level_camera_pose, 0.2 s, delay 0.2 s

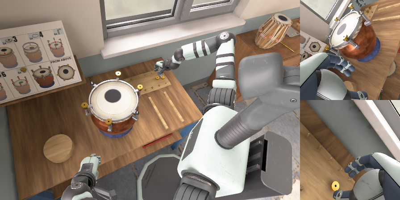R 168 878 792, -1 100 -1, -44 0 90, 38, tips 12 14 105, 19 64 106, 5 64 105, -8 34 56. L -104 689 132, 3 100 0, 9 0 -100, 43, tips 13 -12 105, 20 -67 105, 5 -67 105, -8 -34 55. Base. Camera 1012, 11 83 54, 99 -13 0
R542719448499600499456500590038t500500500i500500500m500500500r500500500 L474672283503600500509500400043t500500500i500500500m500500500r500500500 B500500500

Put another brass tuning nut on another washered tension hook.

R547734458499600499455500589038t500501500 Lm500499500
